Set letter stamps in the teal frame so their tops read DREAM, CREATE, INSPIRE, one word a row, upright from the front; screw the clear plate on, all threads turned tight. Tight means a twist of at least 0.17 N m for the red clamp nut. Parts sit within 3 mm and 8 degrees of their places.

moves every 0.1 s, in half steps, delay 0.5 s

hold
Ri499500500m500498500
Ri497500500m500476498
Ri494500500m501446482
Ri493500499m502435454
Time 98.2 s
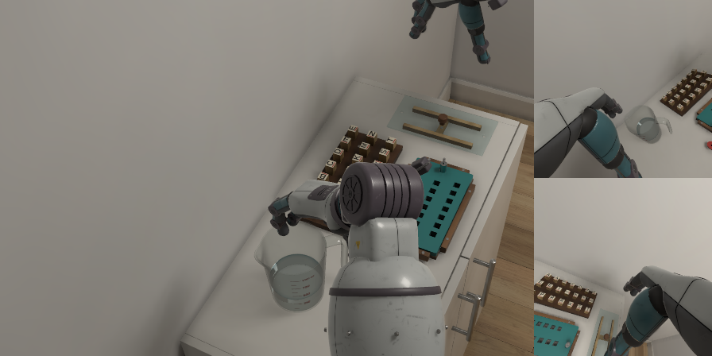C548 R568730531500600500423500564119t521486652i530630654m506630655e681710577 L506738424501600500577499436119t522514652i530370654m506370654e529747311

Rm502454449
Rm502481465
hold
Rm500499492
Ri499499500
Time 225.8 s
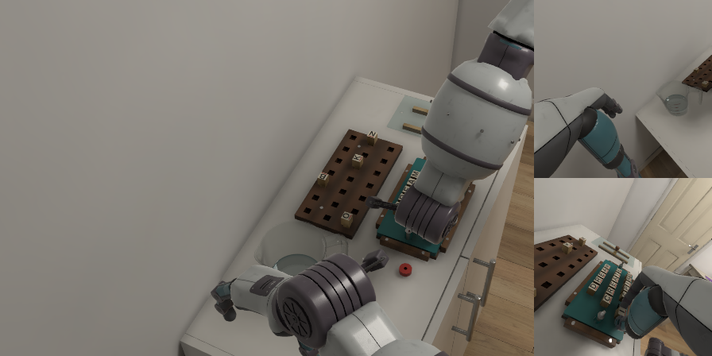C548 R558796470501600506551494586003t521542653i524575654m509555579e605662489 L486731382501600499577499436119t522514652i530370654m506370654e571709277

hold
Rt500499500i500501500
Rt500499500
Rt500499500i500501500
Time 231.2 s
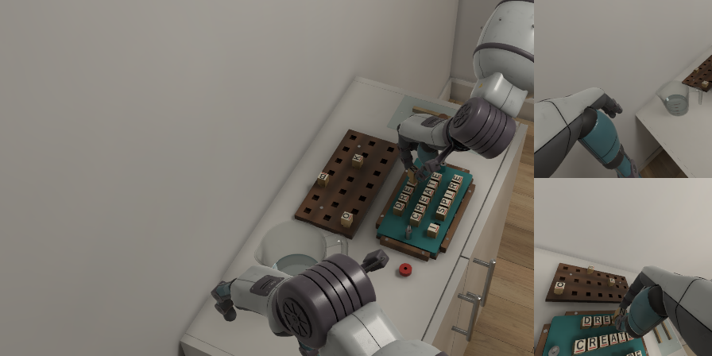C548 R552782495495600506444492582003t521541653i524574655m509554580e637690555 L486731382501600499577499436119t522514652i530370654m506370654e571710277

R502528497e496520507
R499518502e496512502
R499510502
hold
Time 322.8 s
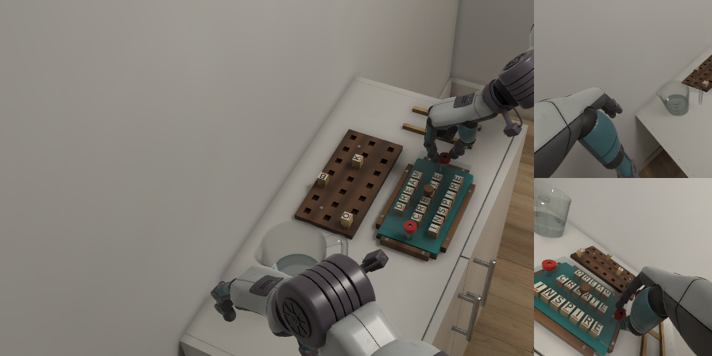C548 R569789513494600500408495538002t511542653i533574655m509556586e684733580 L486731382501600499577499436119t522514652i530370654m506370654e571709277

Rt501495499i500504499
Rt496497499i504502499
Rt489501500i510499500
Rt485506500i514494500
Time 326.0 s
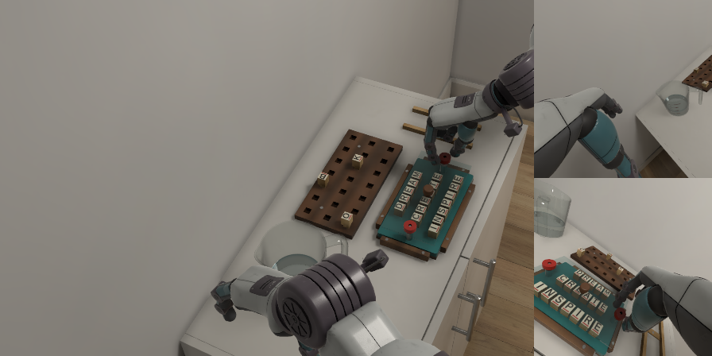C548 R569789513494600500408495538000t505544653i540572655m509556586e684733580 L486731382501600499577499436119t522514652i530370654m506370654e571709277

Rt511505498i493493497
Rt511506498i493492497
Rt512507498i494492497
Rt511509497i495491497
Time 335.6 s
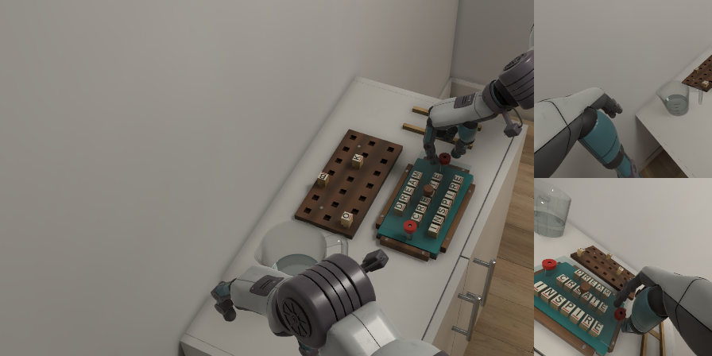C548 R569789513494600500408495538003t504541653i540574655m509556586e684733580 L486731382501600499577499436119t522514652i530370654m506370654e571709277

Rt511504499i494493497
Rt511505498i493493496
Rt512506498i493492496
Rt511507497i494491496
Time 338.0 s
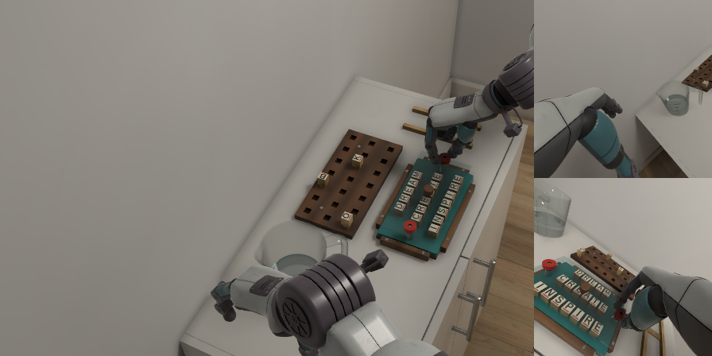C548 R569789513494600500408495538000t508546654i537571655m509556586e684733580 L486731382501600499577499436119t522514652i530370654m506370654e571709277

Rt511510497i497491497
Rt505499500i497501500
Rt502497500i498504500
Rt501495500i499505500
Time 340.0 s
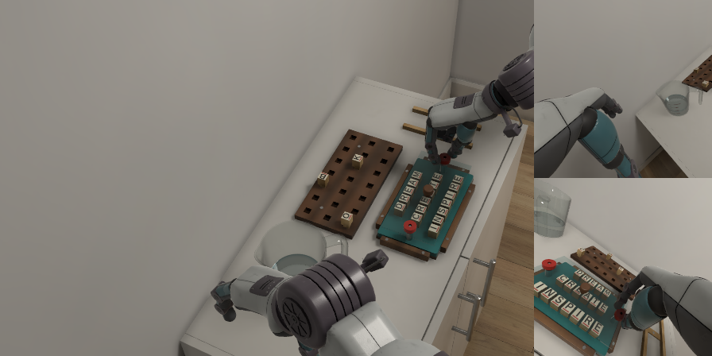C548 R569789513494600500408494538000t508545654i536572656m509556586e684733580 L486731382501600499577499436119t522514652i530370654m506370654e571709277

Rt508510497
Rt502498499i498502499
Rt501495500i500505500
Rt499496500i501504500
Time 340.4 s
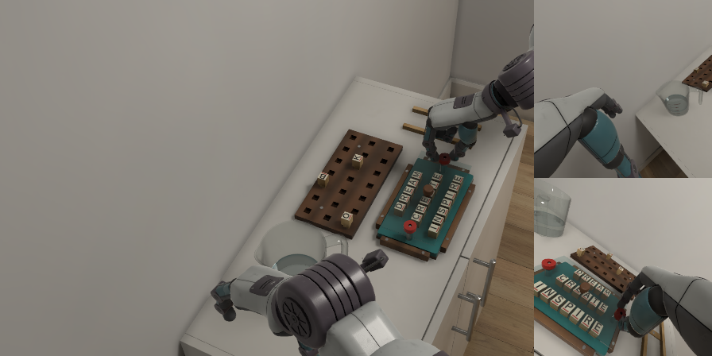C548 R569789513494600500408495538005t515540653i529576655m509556586e684733580 L486731382501600499577499436119t522514652i530370654m506370654e571709277

Rt494499500i507502500
Rt487503500i512497500
Rt485508500i514493500
Rt489509500i510491500
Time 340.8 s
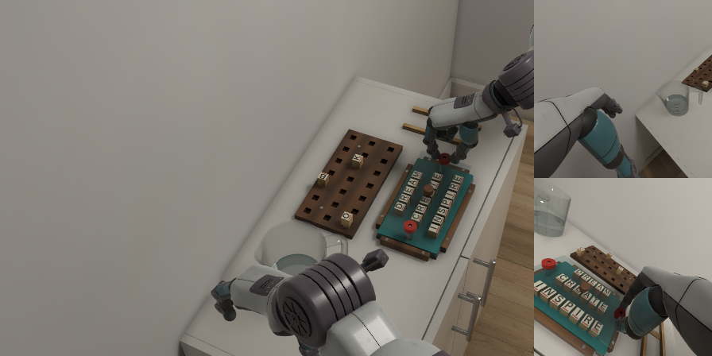C548 R569789513494600500408495538008t521538653i524577655m509556586e684733580 L486731382501600499577499436119t522514652i530370654m506370654e571709277

Rt498509499i503491499
Rt505510499i496490498
Rt509510499i494490497
Rt509505500i495493498
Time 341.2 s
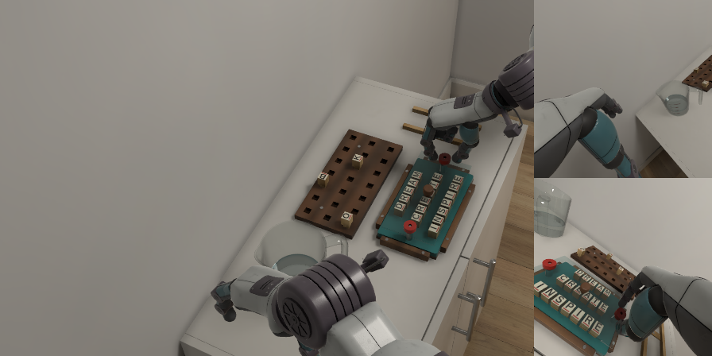C548 R569789513494600500408495538012t514535653i531580655m509556586e684733580 L486731382501600499577499436119t522514652i530370654m506370654e571709277

hold
Rt509504499i495494497
Rt510504499i494494497
Rt511505498i493494497
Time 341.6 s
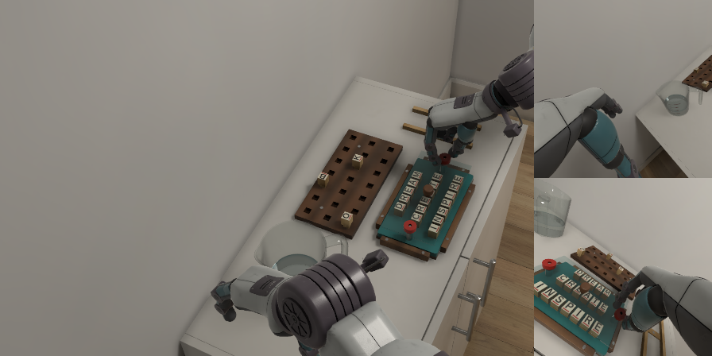C548 R569789513494600500408495538000t506546653i539570655m509556586e684733580 L486731382501600499577499436119t522514652i530370654m506370654e571709277

Rt512506498i493493497
Rt512507498i494492497
Rt511509497i495491497
Rt510510497
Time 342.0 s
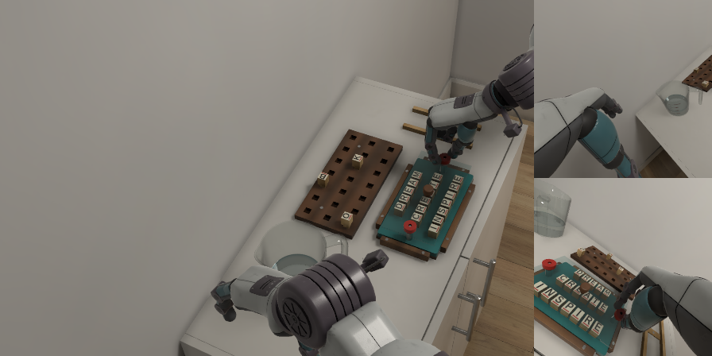C548 R569789513494600500408495538000t509545653i537572655m509556586e684733580 L486731382501600499577499436119t522514652i530370654m506370654e571709277

Rt504499500i497501500
Rt502496500i499504500
Rt501496500i500505500
Rt497498500i505503500
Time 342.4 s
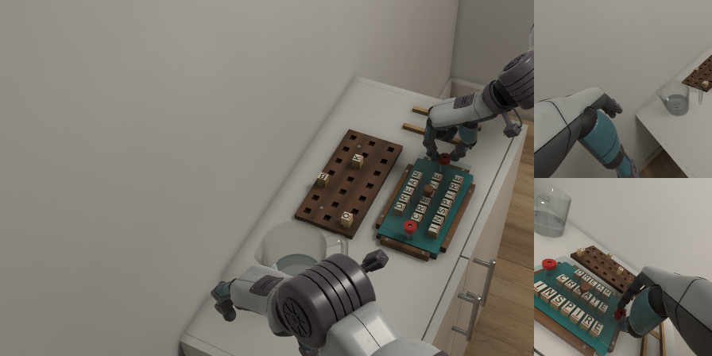C548 R569789513494600500408495538006t515539653i528576655m509556586e684733580 L486731382501600499577499436119t522514652i530370654m506370654e571709277

Rt489502500i510499500
Rt485506500i514494500
Rt486509499i512492499
Rt495509499i506492499
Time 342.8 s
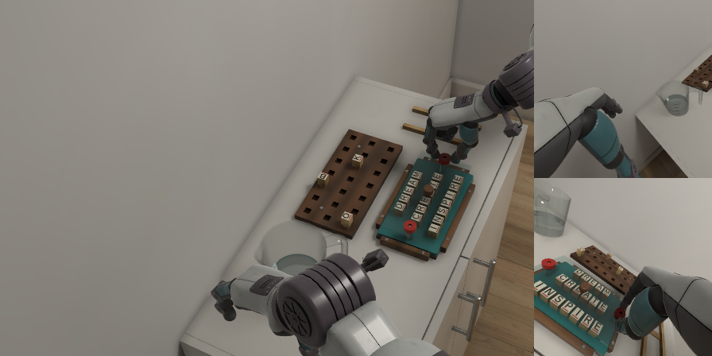C548 R569789513494600500408495538010t520536654i523578655m509556586e684733580 L486731382501600499577499436119t522514652i530370654m506370654e571709277

Rt503510499i499491498
Rt508510500i494489498
Rt510506500
Ri495492498
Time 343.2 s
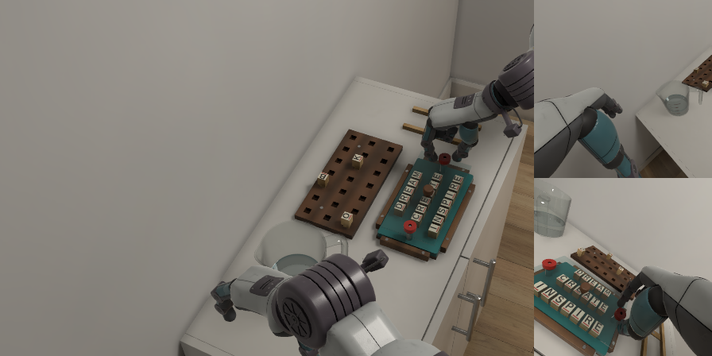C548 R569789513494600500408495538010t510536654i534579655m509556586e684733580 L486731382501600499577499436119t522514652i530370654m506370654e571709277

Rt509505499i495493497
Rt510505499i494493497
Rt511505499i493493497
Rt512505498i494492496
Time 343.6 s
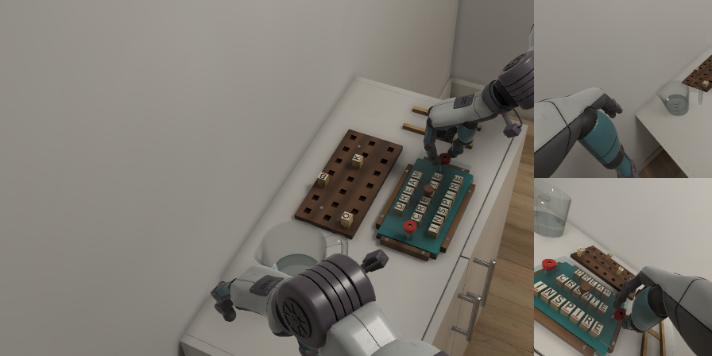C548 R569789513494600500408495538000t506546653i539571655m509556586e684733580 L486731382501600499577499436119t522514652i530370654m506370654e571709277

Rt512507497i494492496
Rt511508497i494491496
Rt510509497i496490497
Rt504499500i497500500
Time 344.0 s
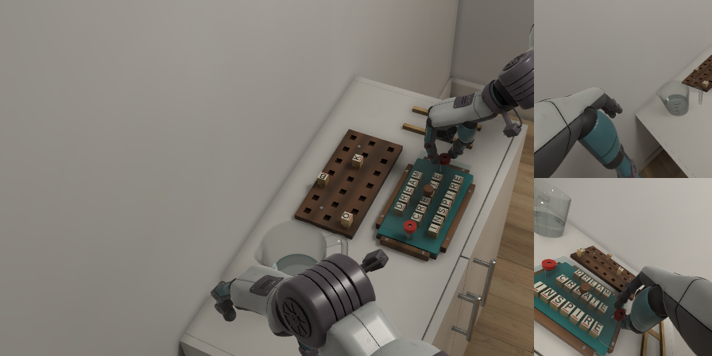C548 R569789513494600500408494538000t509544653i535573656m509556586e684733580 L486731382501600499577499436119t522514652i530370654m506370654e571709277

Rt502497500i499503500
Rt501495500i500504500
R500500500t498497500i502503500
Rt492500500i508501500
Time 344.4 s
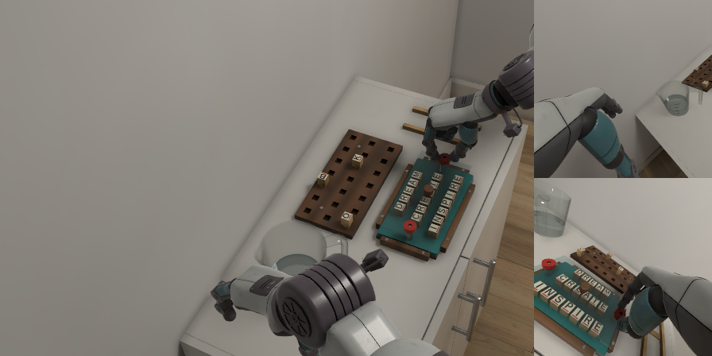C548 R569789513494600500408495538006t518539653i527577655m509556586e684733580 L486731382501600499577499436119t522514652i530370654m506370654e571709277

Rt486505500i513496500
Rt486508500i514492500
Rt491509500i508492500
Rt499509500i501491499
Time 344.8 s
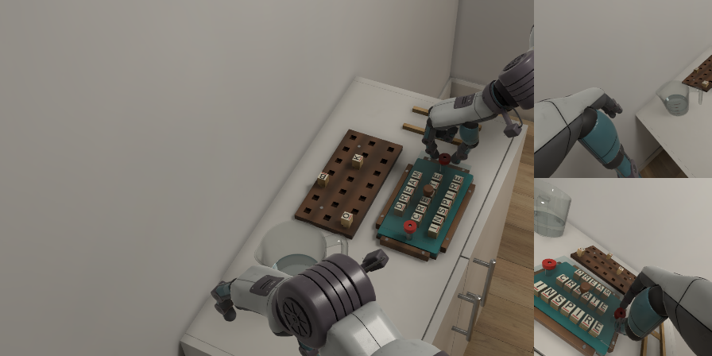C548 R569789513494600500408495538012t521536653i524580655m509556586e684733580 L486731382501600499577499436119t522514652i530370654m506370654e571709277

Rt506510499i495490498
Rt509510499i494489497
Rt509505500i495493498
Rt509504499
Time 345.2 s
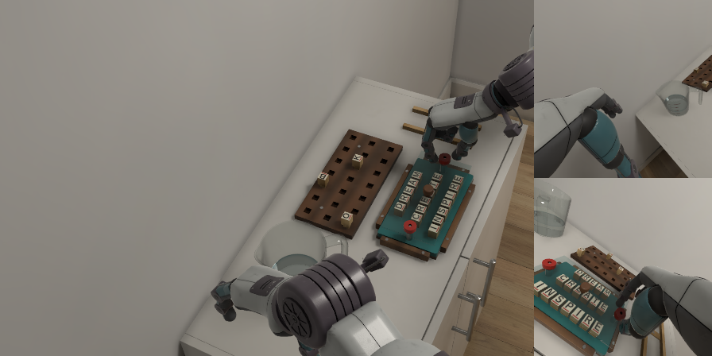C548 R569789513494600500408495538008t507538654i537577655m509556586e684733580 L486731382501600499577499436119t522514652i530370654m506370654e571709277

Rt510504499i495494497
Rt510504498i494493496
Rt511505498i493493496
Rt511506498i493492497
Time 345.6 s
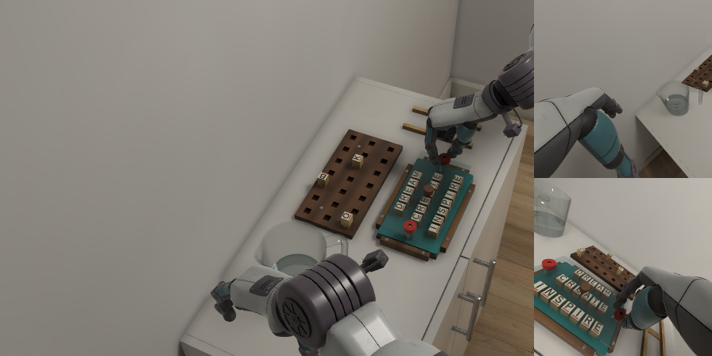C548 R569789513494600500408495538000t507547653i538570655m509556586e684733580 L486731382501600499577499436119t522514652i530370654m506370654e571709277

Rt511508498i494492497
Rt511509497i496491497
hold
Rt503498500i498502500
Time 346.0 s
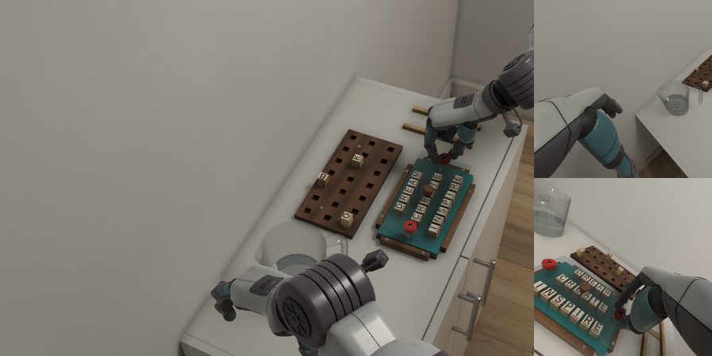C548 R569789513494600500408495538001t510543653i534573655m509556586e684733580 L486731382501600499577499436119t522514652i530370654m506370654e571709277

Rt502495500i499505500
Rt501496500i501505500
Rt495498500i505502500
Rt488503500i511498500
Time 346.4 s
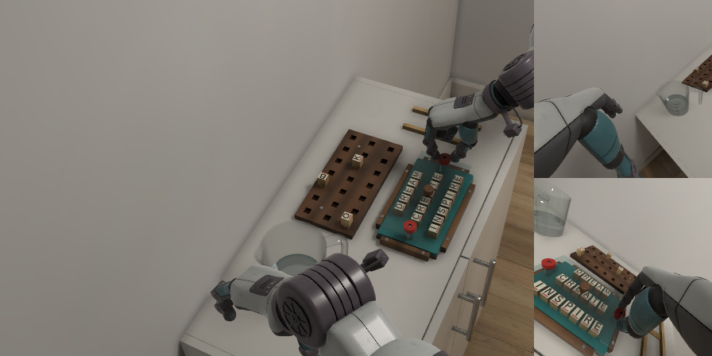C548 R569789513494600500408495538007t518539654i525576655m509556586e684733580 L486731382501600499577499436119t522514652i530370654m506370654e571709277

Rt485507500i514493500
R500502500t488509500i512492500
Rt496509499i504492499
Rt504510499i497491498
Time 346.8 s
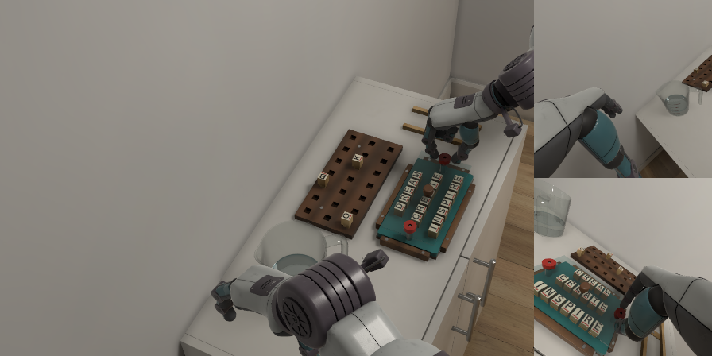C548 R569789513494600500408495538013t521535653i524580655m509556586e684733580 L486731382501600499577499436119t522514652i530370654m506370654e571709277

Rt509510499i494489497
Rt510505500i495491498
Ri495492498
Rt510504499i495493497
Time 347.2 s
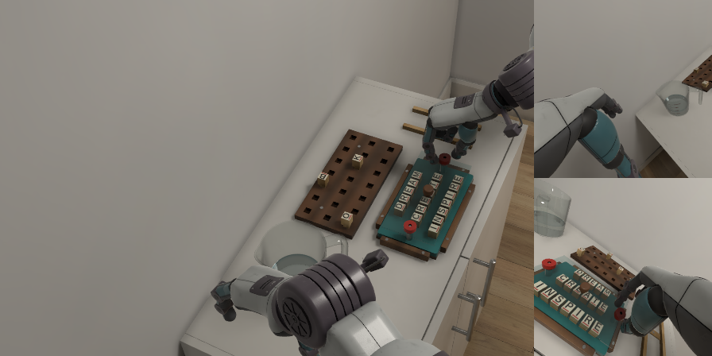C548 R569789513494600500408495538005t505540654i540575655m509556586e684733580 L486731382501600499577499436119t522514652i530370654m506370654e571709277

Rt510504499i494493497
Rt511505498i493493496
Rt512506498i493492496
Rt512507498i494492497
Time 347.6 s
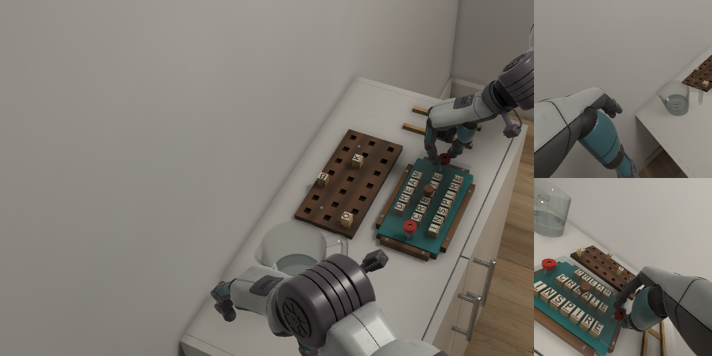C548 R569789513494600500408495538000t507546653i538571655m509556586e684733580 L486731382501600499577499436119t522514652i530370654m506370654e571709277

Rt511508498i495491497
Rt510509497
Rt504499500i497500500
Rt502496500i499503500
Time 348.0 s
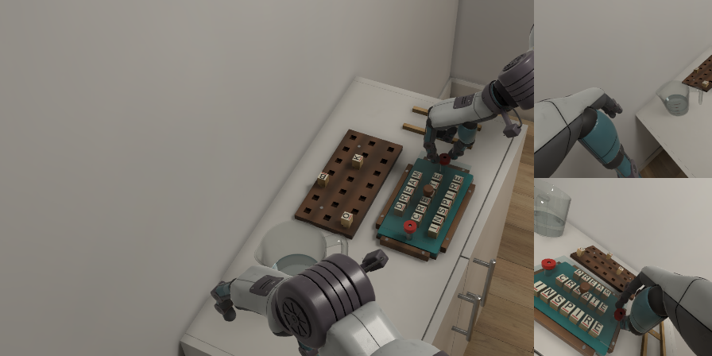C548 R569789513494600500408494538002t511543653i533574656m509556586e684733580 L486731382501600499577499436119t522514652i530370654m506370654e571709277

Rt501495500i500504500
Rt498497500i503503500
Rt491500500i509500500
Rt485505500i513495500
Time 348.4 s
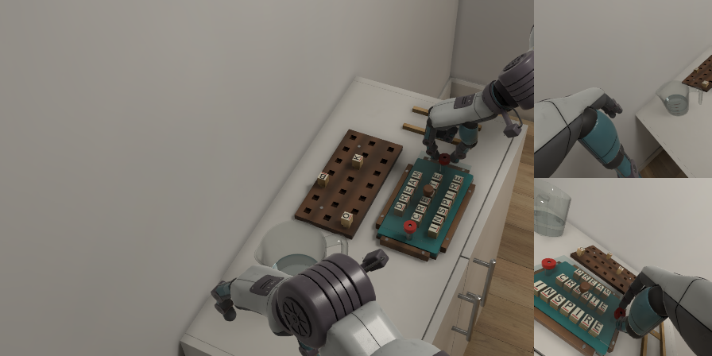C548 R569790513494600500408495538007t519539653i525577655m509556586e684733580 L486731382501600499577499436119t522514652i530370654m506370654e571709277

Rt485509500i513492500
Rt492509499i507492499
Rt501510499i500491498
Rt508510499i495490498
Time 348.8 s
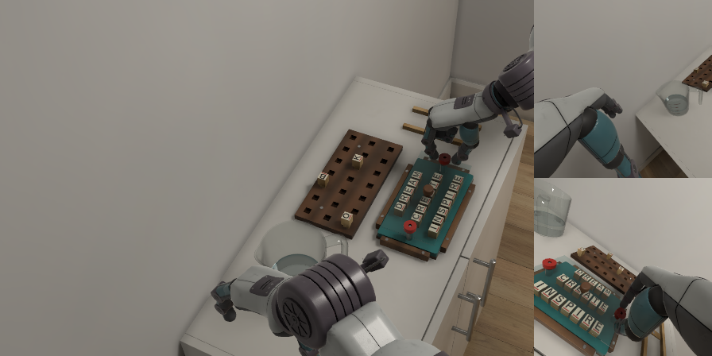C548 R569789513494600500408495538014t521534653i525581655m509556586e684733580 L486731382501600499577499436119t522514652i530370654m506370654e571709277

Rt509510499i494490497
Rt508504500i495493498
Rt509504500
Rt510504499i495494497
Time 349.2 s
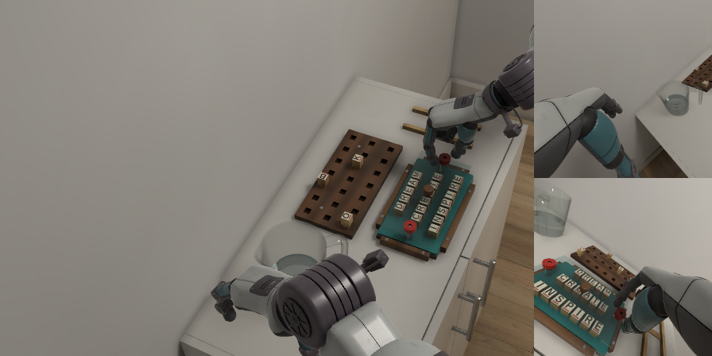C548 R569789513494600500408495538002t504542654i540574655m509556586e684733580 L486731382501600499577499436119t522514652i530370654m506370654e571709277

Rt511504499i494494497
Rt511505498i493493497
Rt512506498i494492497
Rt511508497i494491497
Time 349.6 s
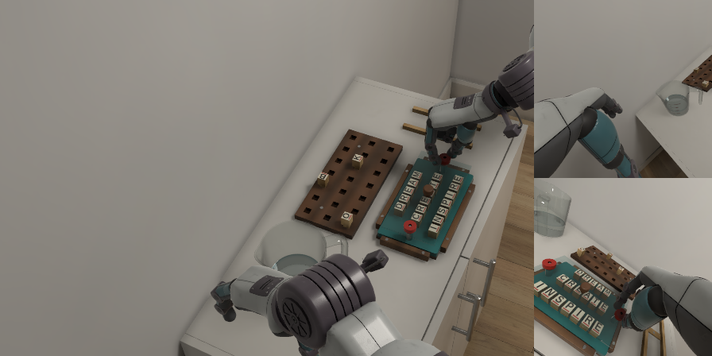C548 R569789513494600500408495538000t507547653i537571655m509556586e684733580 L486731382501600499577499436119t522514652i530370654m506370654e571709277

Rt511509497i495491497
hold
Rt503498500i498502500
Rt502495500i500505500
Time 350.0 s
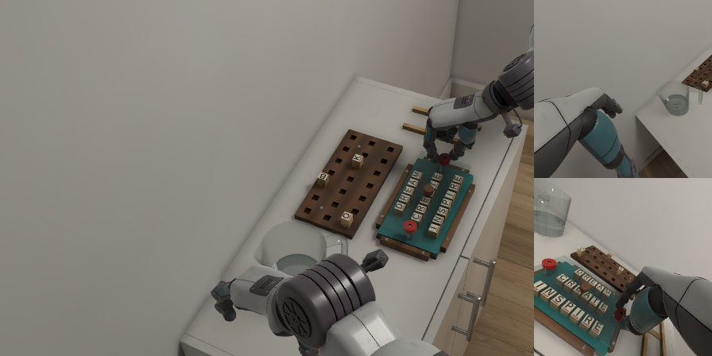C548 R569789513494600500408495538003t512542653i532575655m509556586e684733580 L486731382501600499577499436119t522514652i530370654m506370654e571709277

Rt500496500i502505500
Rt494499500i507502500
Rt487504500i512497500
Rt485508500i514493500
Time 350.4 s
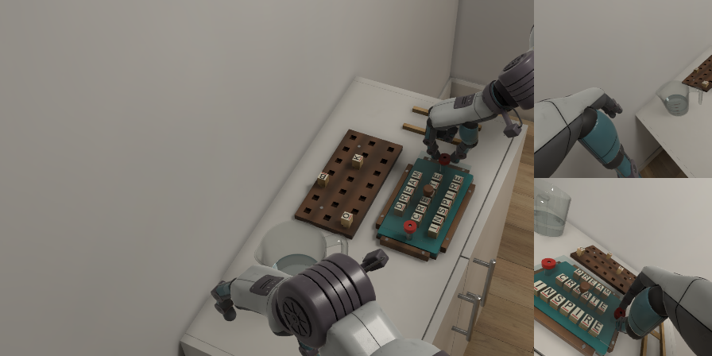C548 R569790513494600500408495538007t520538653i524576655m509556586e684733580 L486731382501600499577499436119t522514652i530370654m506370654e571709277

Rt489509499i509491499
Rt498509499i503492499
Rt505510499i496490498
Rt509510499i494489497
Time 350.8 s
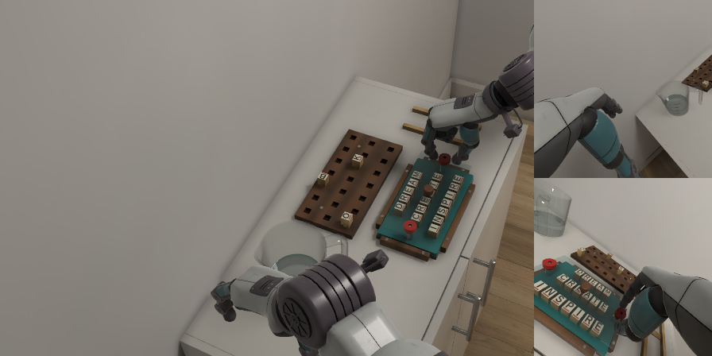C548 R569789513494600500408495538014t519534653i527581655m509556586e684733580 L486731382501600499577499436119t522514652i530370654m506370654e571709277

Rt509505500i495492498
Rt509504500i495493498
Rt510504499i495493497
Rt510504499i494493497
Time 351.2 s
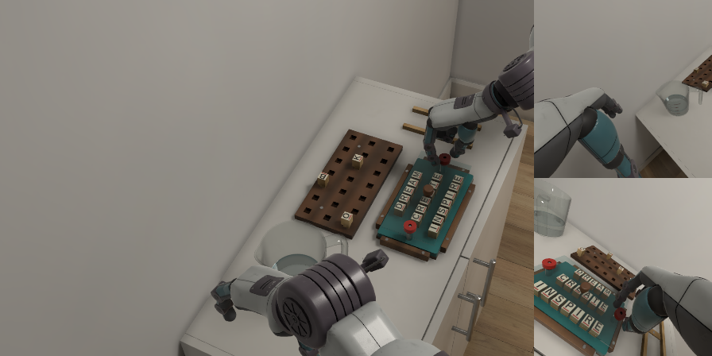C548 R569789513494600500408495538000t504544653i540572655m509556586e684733580 L486731382501600499577499436119t522514652i530370654m506370654e571709277

Rt512505498i494493496
Rt512506498i494492496
Rt512507498i494491497
Rt511508498i495490497
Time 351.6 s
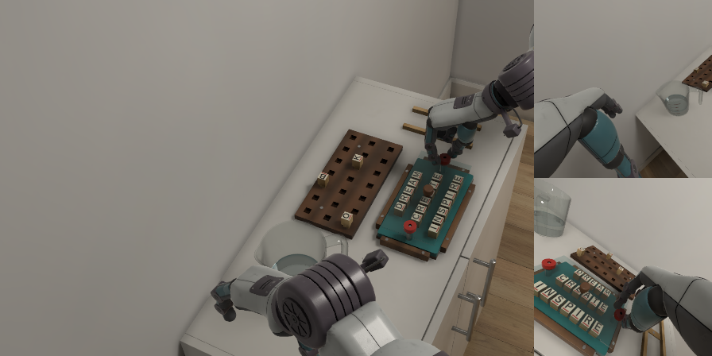C548 R569789513494600500408495538000t508546653i537572656m509556586e684733580 L486731382501600499577499436119t522514652i530370654m506370654e571709277

Rt510509497i497490497
Rt504498500i498500500
Rt502496500i499504500
Rt501495500i500504500
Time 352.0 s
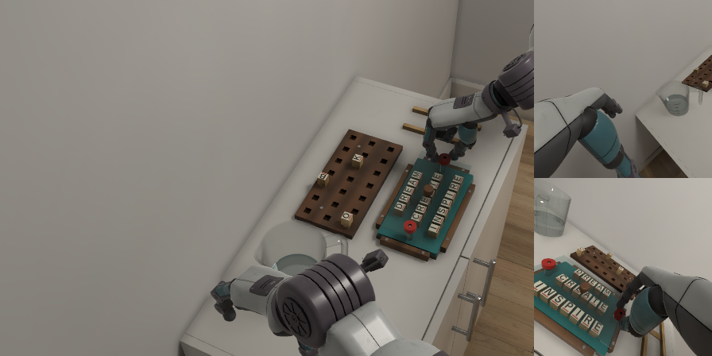C548 R569790513494600500408495538004t513541653i531576655m509556586e684733580 L486731382501600499577499436119t522514652i530370654m506370654e571709277

Rt496497500i504502500
Rt489501500i510499500
Rt485506500i514494500
Rt486509500i512492500
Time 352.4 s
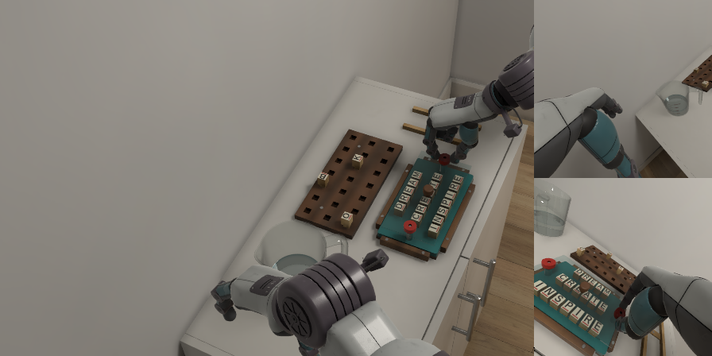C548 R569790513494600500408495538008t521538653i524577655m509556586e684733580 L486731382501600499577499436119t522514652i530370654m506370654e571709277

Rt494509499i506492499
Rt503510499i498491498
Rt508511499i494489497
Rt510506500i494492498
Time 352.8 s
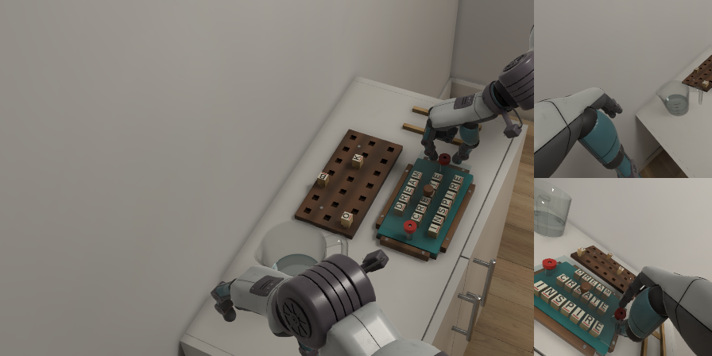C548 R569789513494600500408495538013t516534653i529580656m509556586e684733580 L486731382501600499577499436119t522514652i530370654m506370654e571709277

hold
Rt509504499i496493497
Rt509505499i495493497
Rt510505499i494493497
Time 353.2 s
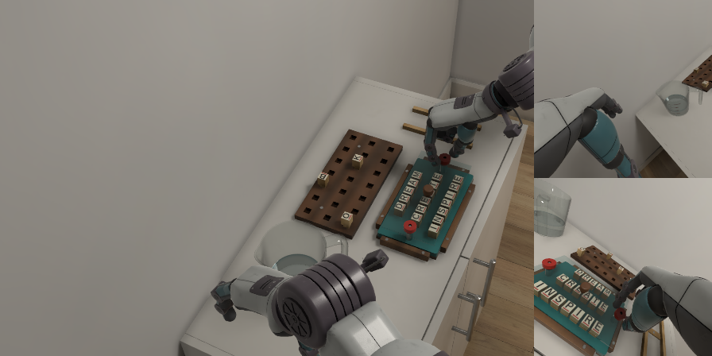C548 R569789513494600500408495538000t505545653i540571655m509556586e684733580 L486731382501600499577499436119t522514652i530370654m506370654e571709277

Rt511505498i494493497
Rt512506498i494492497
Rt511508497i494492496
Rt510509497
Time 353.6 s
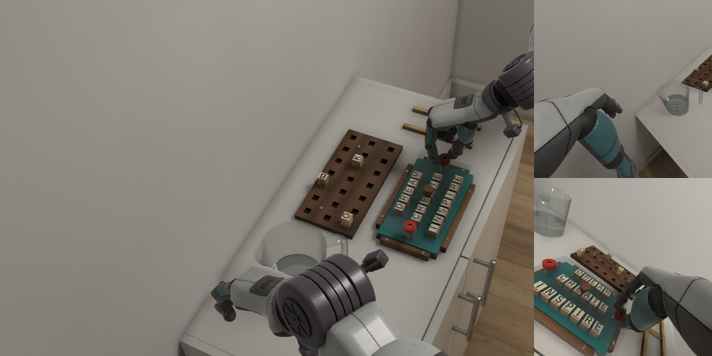C548 R569789513494600500408495538000t509545653i537572655m509556586e684733580 L486731382501600499577499436119t522514652i530370654m506370654e571709277

Rt504499500i496501500
Rt503497500i499503500
Rt501495500i500504500
Rt499497500i503503500
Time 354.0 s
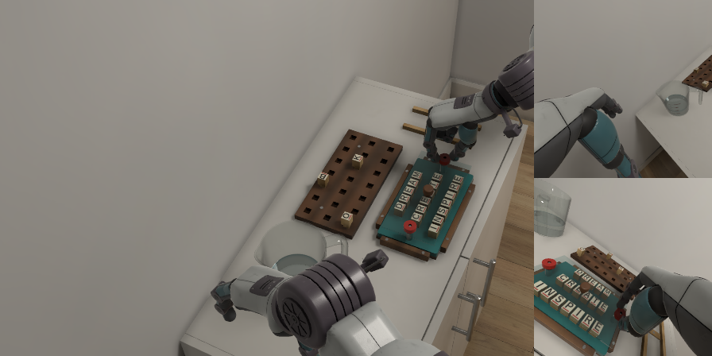C548 R569790513494600500408495538005t514540653i530575656m509556586e684733580 L486731382501600499577499436119t522514652i530370654m506370654e571709277

Rt493500500i508500500
Rt487505500i512496500
Rt486508500i512492500
Rt491509500i507492500
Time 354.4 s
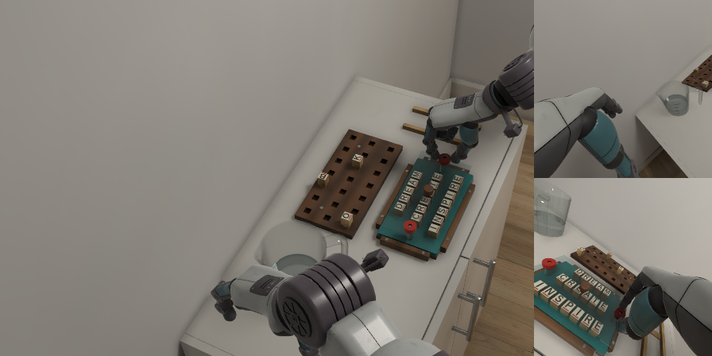C548 R569790513494600500408495538010t519537653i524578655m509556586e684733580 L486731382501600499577499436119t522514652i530370654m506370654e571709277

Rt500509500i501492499
Rt507510499i495490498
Rt510510499i494489497
Rt509505500i495492498
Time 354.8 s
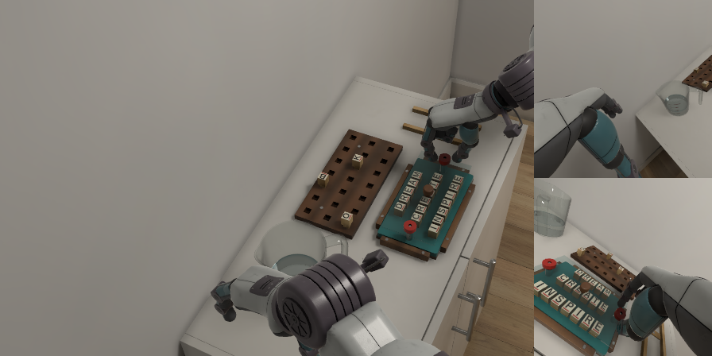C548 R569789513494600500408495538011t512536654i533579655m509556586e684733580 L486731382501600499577499436119t522514652i530370654m506370654e571709277

hold
Rt508505499i496493497
Rt508505499
hold
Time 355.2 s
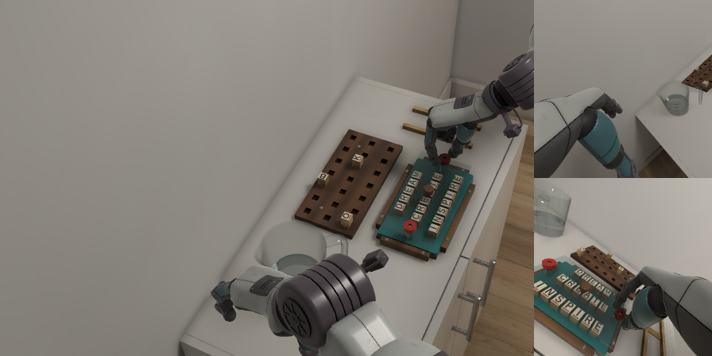C548 R569790513494600500408495538000t506546654i539571655m509556586e684733580 L486731382501600499577499436119t522514652i530370654m506370654e571709277

hold
Rt508506499i496492497
hold
Ri497492497
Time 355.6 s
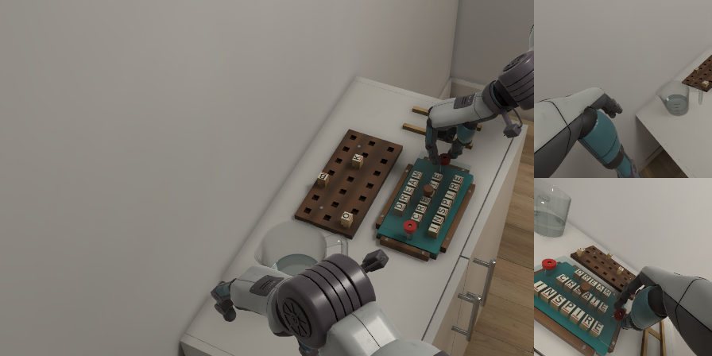C548 R569789513494600500408495538000t508545654i537572656m509556586e684733580 L486731382501600499577499436119t522514652i530370654m506370654e571709277

Rt505507499
Rt501502499i501497498
Rt497497500i503502500
Rt498496500i502503500
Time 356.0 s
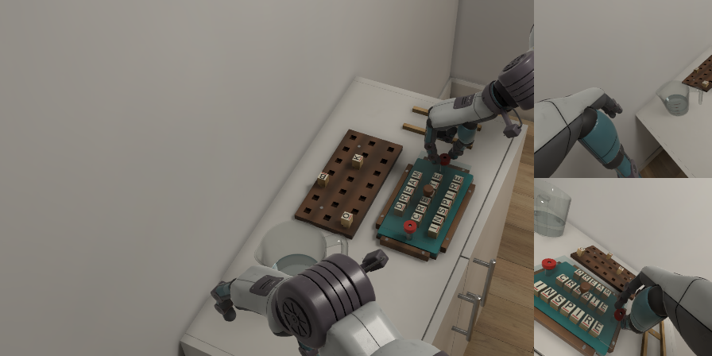C548 R569790513494600500408495538000t509544653i535573656m509556586e684733580 L486731382501600499577499436119t522514652i530370654m506370654e571709277

Rt502494500i498505500
R500500500t508493500i492505500
Rt512494500i489505500
Rt499500500i501500500
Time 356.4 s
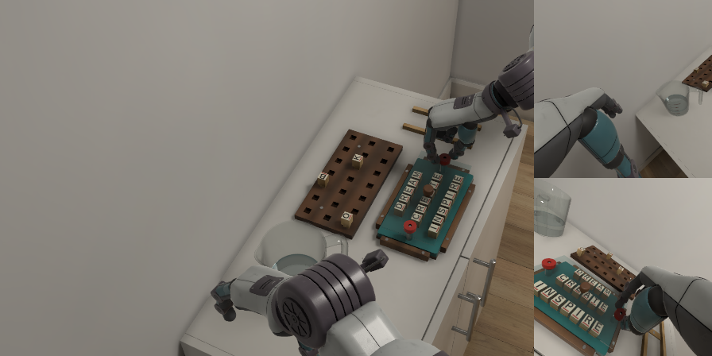C548 R569790513494600500408495538001t509543653i536574655m509556586e684733580 L486731382501600499577499436119t522514652i530370654m506370654e571709277

Rt500501500i499501500m500499502
Rt505499500i495502500m500499506
Rt507498500i493502500
Rt506498500
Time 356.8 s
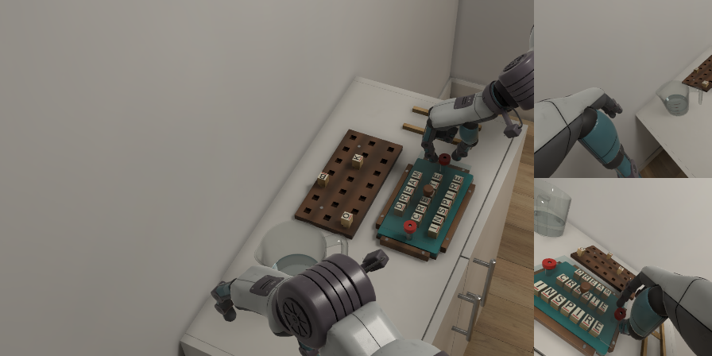C548 R569790513494600500408495538011t513536653i531580655m509556586e684733580 L486731382501600499577499436119t522514652i530370654m506370654e571709277

Rt502504500i498497500
Rt501505500i499494500
Rt500505500i500493500
Rt500499500i501493500
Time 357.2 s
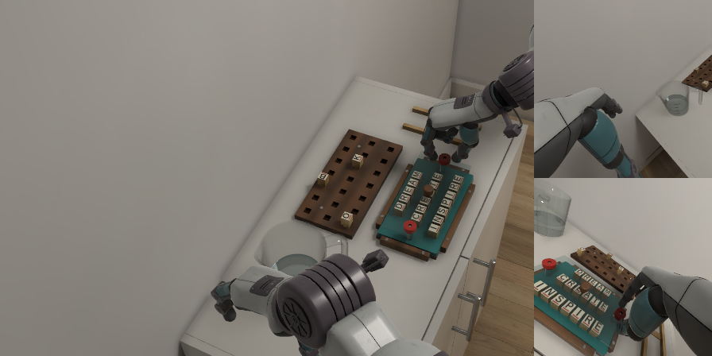C548 R569790513494600500408495538013t518535653i526582655m509555591e684733580 L486731382501600499577499436119t522514652i530370654m506370654e571709277

Rt501503499i501495498
Rt501508498i501492497m500499497
Rt501512497i501490496m500499496
Rm500500496
